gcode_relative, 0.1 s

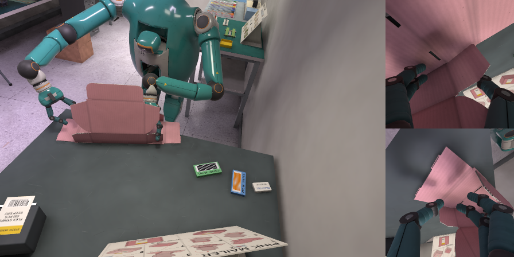R 591 -150 861, 0 51 -86, -90 37 22, 33, tips 0 -20 145, 12 41 147, -12 20 147. L 506 188 842, 55 23 -80, 8 94 33, 89, tips 0 54 146, 12 -53 147, -12 -51 146. Base. Camera 1112 539 1558, -71 -18 -68, -35 93 12

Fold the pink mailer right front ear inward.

T1 G91 G1 X11.4 Y4.9 Z-0.3 A1.0 B1.7 C-7.2 S24.7
T1 M100 (thumb) 0.0 4.8 -1.2
T1 M100 (index) 0.0 -5.6 -1.0
T1 M100 (middle) 0.0 -6.0 -1.3
T2 G91 G1 X0.0 Y0.0 Z0.0 A0.0 B0.0 C0.0 S94.4
